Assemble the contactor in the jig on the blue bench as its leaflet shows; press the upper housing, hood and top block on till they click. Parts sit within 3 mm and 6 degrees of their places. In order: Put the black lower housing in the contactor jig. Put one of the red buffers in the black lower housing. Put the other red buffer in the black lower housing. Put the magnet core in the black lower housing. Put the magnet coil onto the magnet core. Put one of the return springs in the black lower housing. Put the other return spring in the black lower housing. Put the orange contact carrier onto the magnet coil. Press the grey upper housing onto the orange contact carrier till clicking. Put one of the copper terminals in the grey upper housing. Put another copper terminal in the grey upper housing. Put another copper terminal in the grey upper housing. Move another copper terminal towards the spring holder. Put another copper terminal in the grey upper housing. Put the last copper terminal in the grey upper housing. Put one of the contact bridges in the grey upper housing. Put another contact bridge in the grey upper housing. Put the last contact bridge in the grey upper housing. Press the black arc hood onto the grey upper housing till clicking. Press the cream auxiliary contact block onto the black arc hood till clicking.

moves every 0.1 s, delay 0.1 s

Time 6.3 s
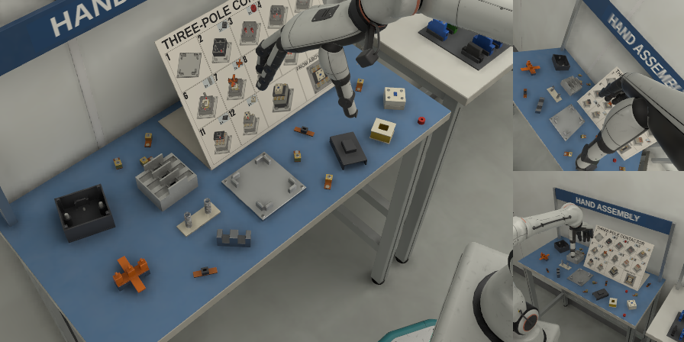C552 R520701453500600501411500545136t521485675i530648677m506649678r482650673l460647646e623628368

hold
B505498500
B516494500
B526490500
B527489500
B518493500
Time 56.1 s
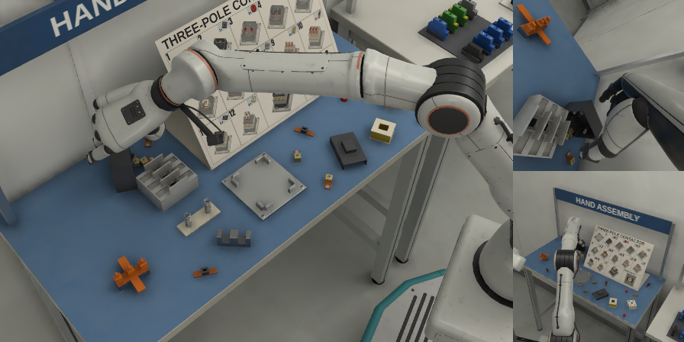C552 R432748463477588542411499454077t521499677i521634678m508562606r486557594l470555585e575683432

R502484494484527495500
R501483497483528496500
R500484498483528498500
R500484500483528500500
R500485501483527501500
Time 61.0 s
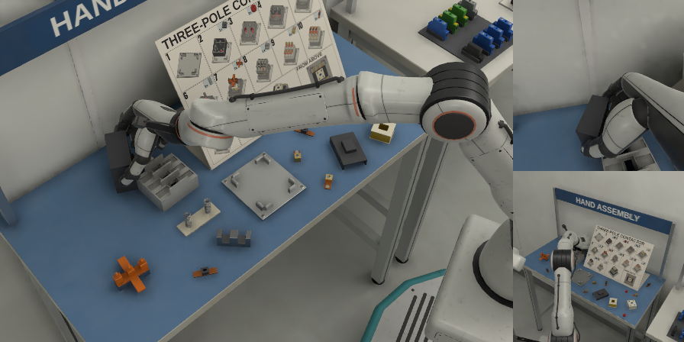C552 R429761467442580484473500596063t521508677i521622678m508562606r486557593l470555584e576682428

R500498500m500500495r500500496l501501496
R499496500t502530498i503470497m500500495r500500496l501501496
R497493497r500500496
R495489494m500500496r500501496l500501497
R493487492m500500496r500501496l500501497
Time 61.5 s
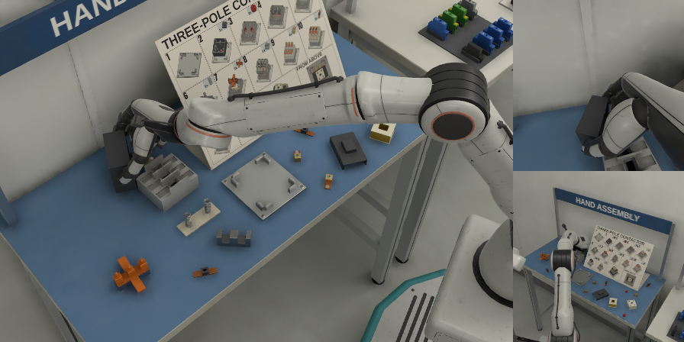C552 R428760466442580484473500596060t521510677i522621678m509561597r486557587l470557578e575682428

R492486492
R493487493m500500496r499501496l500501497
R495488494
R498492496m500501497r499501497l500501498
Rm500502498r500502498l500501499
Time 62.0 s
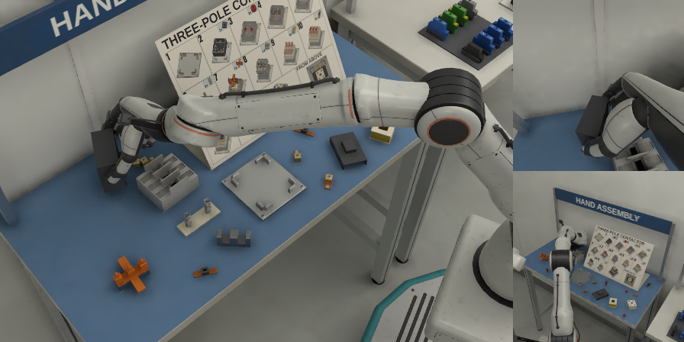C552 R423754462442580484473500596060t521510677i522621678m509561592r486558581l469558574e574683427

hold
hold
R501490501
R502479500500500499500
R507466498502499495500
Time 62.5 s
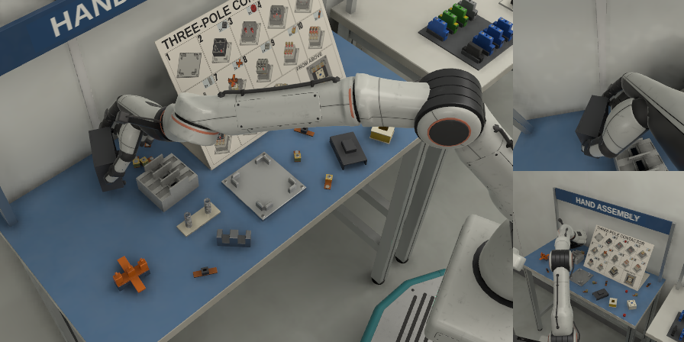C552 R423751462442580484473500596061t521510677i522621678m509563590r486560580l469559573e574683426

R515461494504497488500
R524468489506494480500
R530483485508491474500
R532496483510491472500
R533502483511491471500t503530498i501471497m500501499r499501499
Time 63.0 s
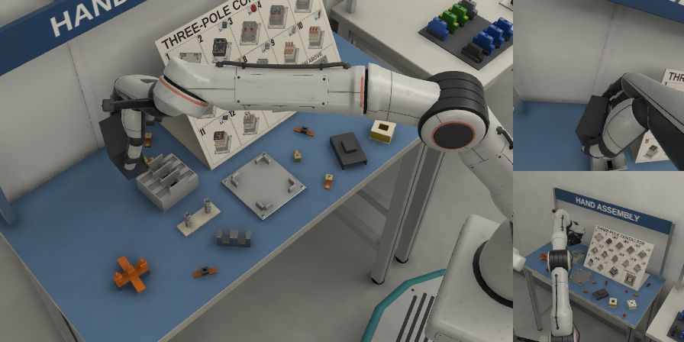C552 R436738457471595490464499593061t521510677i522621678m509563590r486560580l469559573e574683424

R534505482512491471500
R534506482513491472500
R535507481514491472500
R535508482515491472500
R536510481516491472500
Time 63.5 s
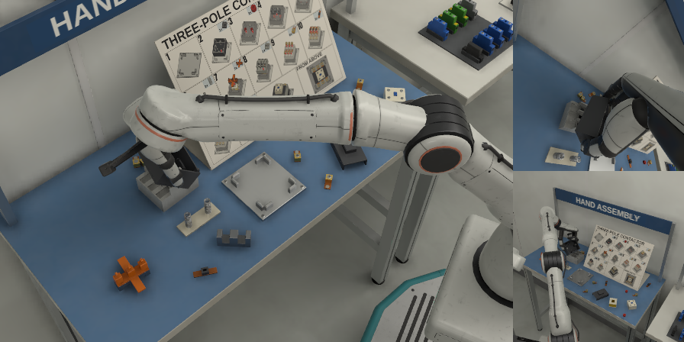C552 R456741449521597514449499586061t523510677i521621678m509564589r485560579l469559572e568688417

R537511482516491473500
R541513486517491474500
R544516491517492476500
R542517499514494481500
R540518508511496486500t500530497r500501500
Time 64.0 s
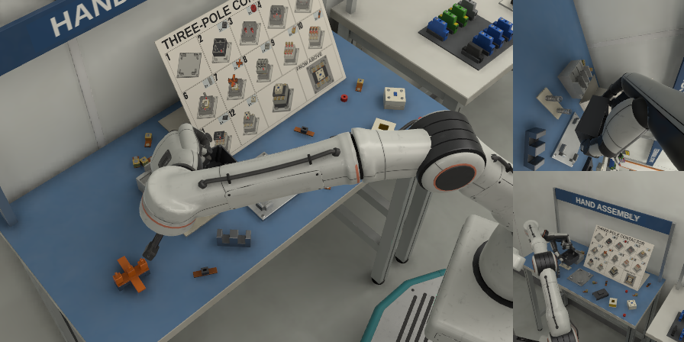C552 R479747443553571546435499576061t523510677i521621678m509564589r485560579l469559572e570687408

R536518517506498492500
R533519522502499496500
R531518525
R527517523
R517515515
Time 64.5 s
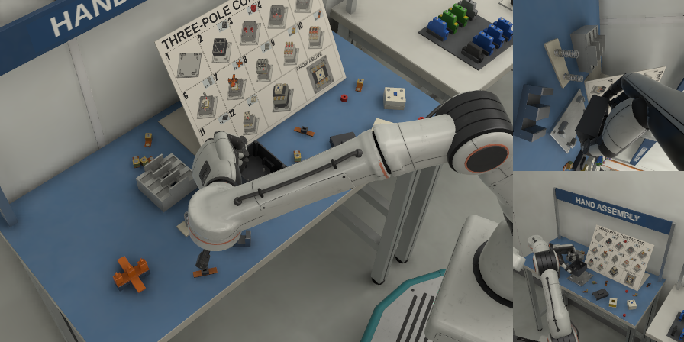C552 R497757454558561554432500574061t523510677i521621678m509564589r486561580l469559573e579679410

R507514505
R502508500
hold
Rt499530497i503470497
hold
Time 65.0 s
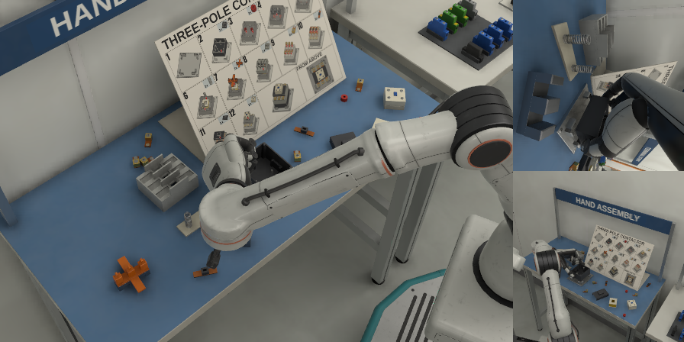C552 R499762456559561553433500574061t523510677i521621678m509564589r486561580l469559573e581678411

hold
R500501500501500498500
R500503500502499497500
R501503501
R502502501
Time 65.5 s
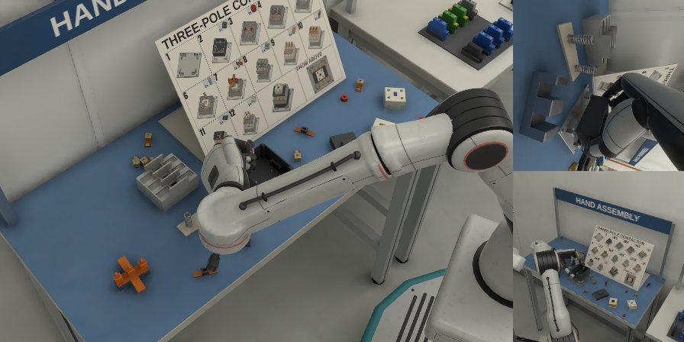C552 R499763456560558555432501573061t521510677i521621678m509564589r486561580l469559573e579679411

R501501501
R499500501
R499499500
R500500499500500500500
hold
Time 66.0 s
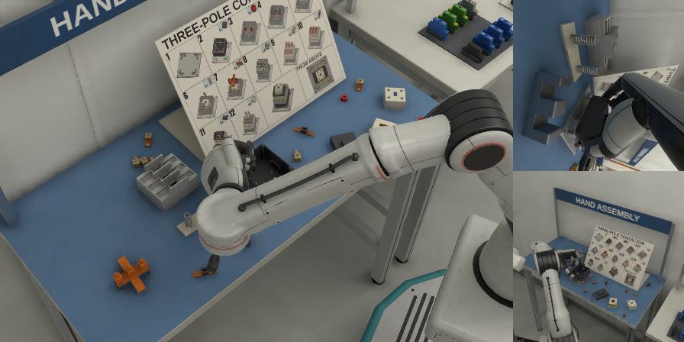C552 R499764456560558555432501573061t520510677i521620678m509564589r486561580l469559573e579679411

R502499499
R503499500
R503500501
hold
R502500502
hold
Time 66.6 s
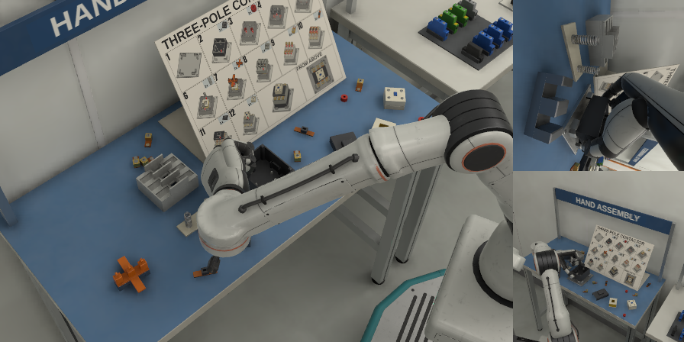C552 R499764456560558555432501573061t521510677i521621678m509564589r486561580l469559573e579679411

R501501501
R501503501
R501504501
R502505501
R502505501
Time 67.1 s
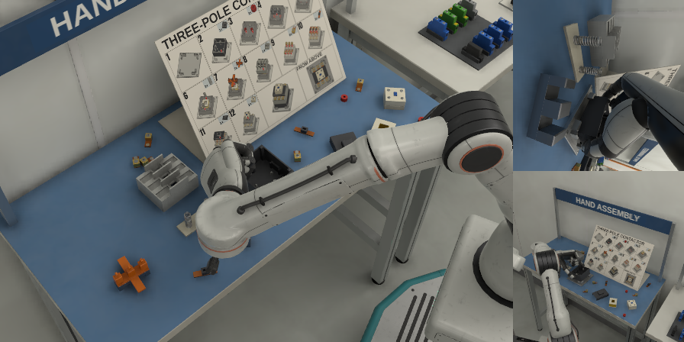C552 R499766456560558555432501574061t520510677i521620678m509564589r486561580l469559573e578680411

R503504502t503530498
R503503502
R503503502
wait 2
R502501501499499501500
R502499500499499503500
R502497501498499504500
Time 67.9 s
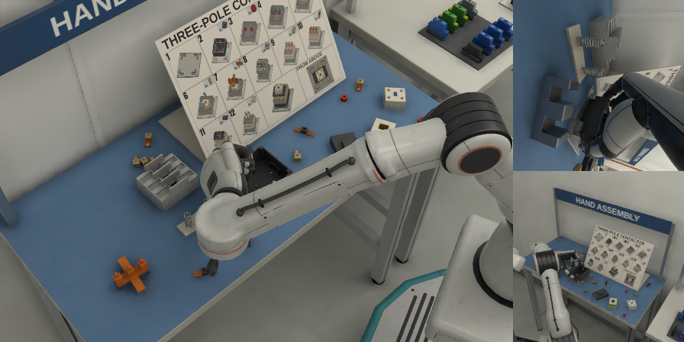C552 R499766456560558555432501574061t520510677i520620678m509564589r486561580l469559573e578680411

R501496501497500504500
R501495501497500505500
R501495501497499505500
R501495500497498503500
R500496500498498502500
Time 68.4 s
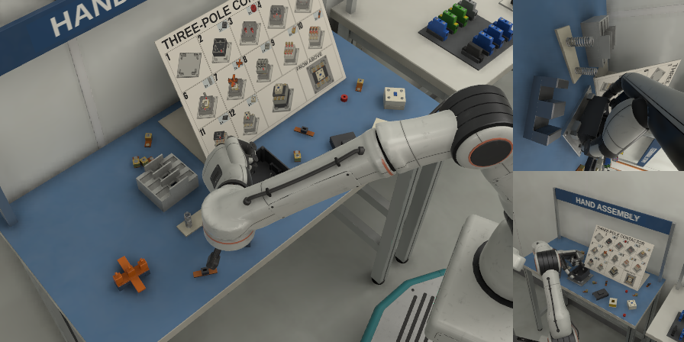C552 R499765456556565552432500574061t522510677i521620678m509564589r486561580l469559573e582677412

R500498500499499502500
R500498500499500502500
R500498500499501502500
R500498500500501501500
R501499500500500501500
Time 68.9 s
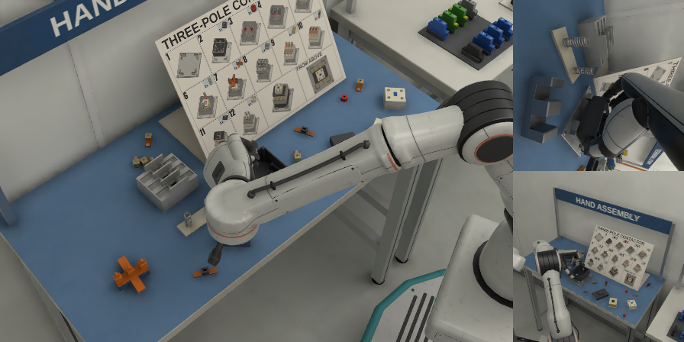C552 R499765456554567550433500574061t522510677i521620678m509564589r486561580l469559573e583676412

R501500500499499501500
R501500500
R501502500500499500500
R500503500
R500503500
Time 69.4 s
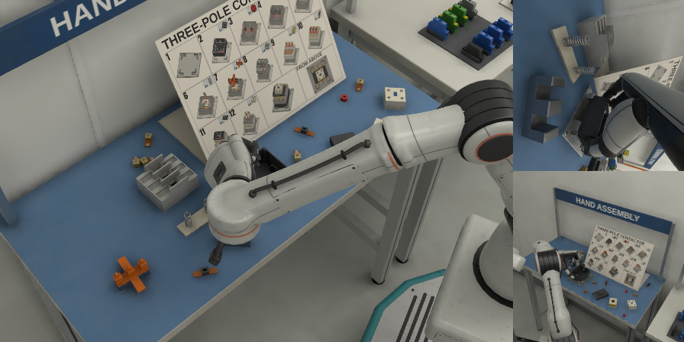C552 R499766456554568550432500574061t521510677i521620678m509564589r486561580l469559573e583676412

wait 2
Rt501523499i502478499
Rt501508500i501492500
Rt500499500i500501500
R501500501t500499500i500501500
Rt500498500i500502500
Rt500498500i500502500
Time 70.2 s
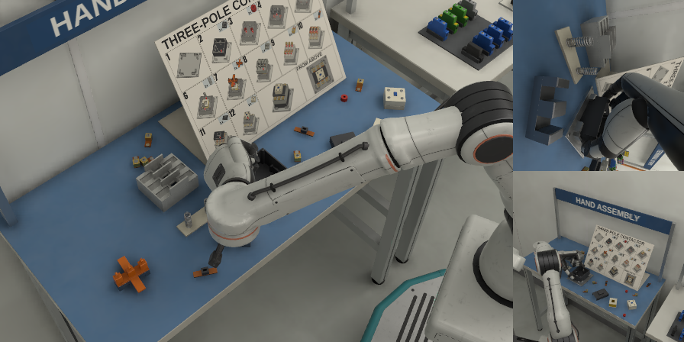C552 R499767456554568550432500573066t520507677i521623678m509564589r486561580l469559573e583676412

Rt501495500i500506500m500499503r500499502l500499502
R502499500t501493500i500507500m500499508r500500505l500500504
Rt501496500m500499508r500498505l500499505
Ri501503500m500500509r500497509l502497508
R501498501499500501500t500501500m500500508
R502490501496500504500t500501500m500499507r500501505l501499503
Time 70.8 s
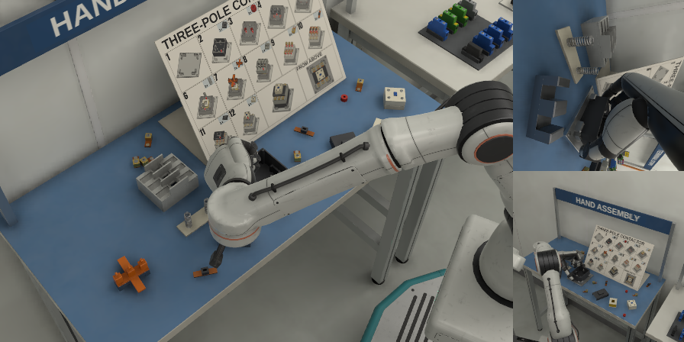C552 R499767456554568550432500573074t521501677i521630678m509563598r486559586l469558578e583676412

R503480502493500508500m500499505r500500503l500500503
R503472503488500514500r500500503
R504470503484500518500
R505473504481500520500
R506478504480500522500
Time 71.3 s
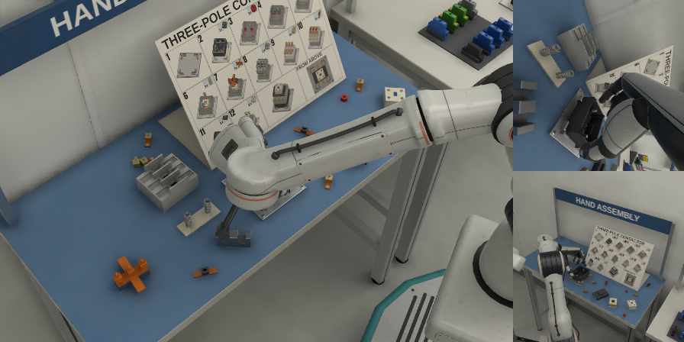C552 R499758456539584537432499573073t521502677i522631678m509562605r486558593l469556584e598668416

R506482505480500522500
R506485505480500521500
R505490504485501517500
R503493502490501512500
R502497501495500506500
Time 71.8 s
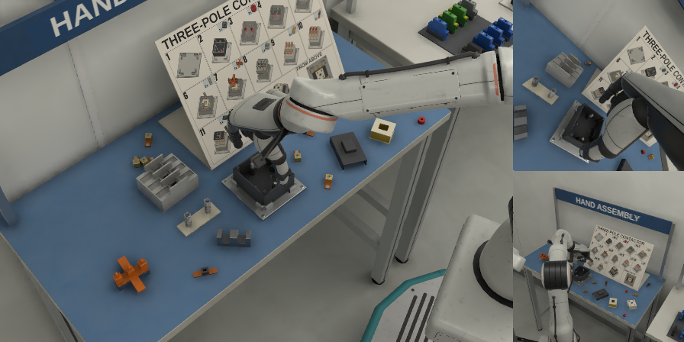C552 R500750456503600503432500573073t521502677i522631678m509562605r486558593l469556584e624662419

R501499501
hold
hold
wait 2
R501500500
hold
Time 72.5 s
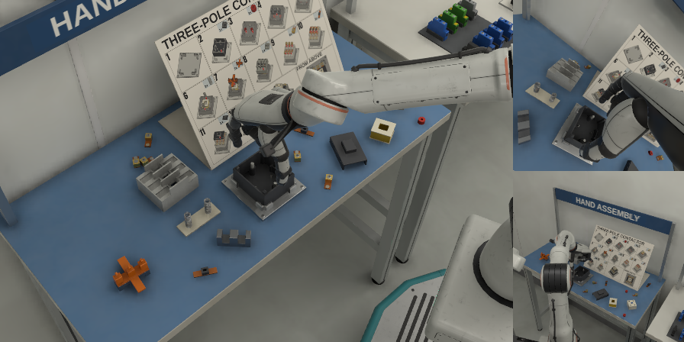C552 R499750456500600501432499573073t521502677i522631678m509562605r486558593l469556584e625662419

R501500500
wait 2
R505494505t500503500i500497500
R510489512t500509500i500492500
R519484524t500512500i500488500
R527482534t500512500i500488500
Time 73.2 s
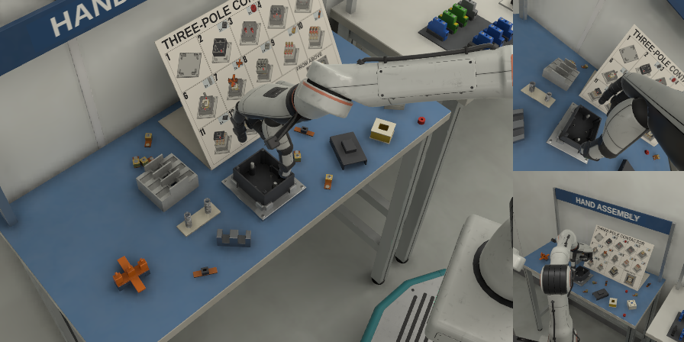C552 R502747460500600501432500573065t521507677i522625678m509562605r486558593l469556584e627662418

R533480542t500511500i500488500
R535481544t500510500i500488500
R536480545500500500500t500510500i500488500
R536480546t500509500i500488500
R536480547t500509500i500488500
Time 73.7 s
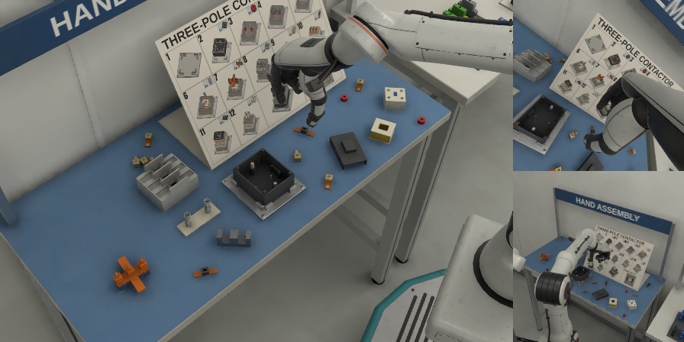C552 R520737483499600500431500573039t521524677i522606678m509562605r486558593l469556584e637662415

R535480545t500509500i500488500
R536480545t500510500i500488500
R536481546t500511500i500494500
R536484546t500511500i500495500
R535490544500500499500t500502499i500495499
